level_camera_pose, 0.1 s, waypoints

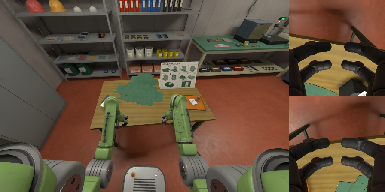R 190 682 328, 0 100 0, -100 0 2, 17, tips 18 -18 130, 18 14 129, -18 14 129, -18 -14 129. L -179 682 310, 0 100 0, -97 0 -24, 19, tips 18 19 130, 18 -16 130, -18 -16 130, -18 16 130. Base. Camera 821, 0 76 65, 100 0 0
R547670332500600500400500502017t500500500i500500500m500500500r500500500 L455670328500600500403500476019t500500500i500500500m500500500r500500500 B500500500

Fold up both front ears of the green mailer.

R549670334500600500400500502020t500501500i500504502m500504502r500496502 L456670328500600499400500501020t500499500i500498500m500498500r500501501
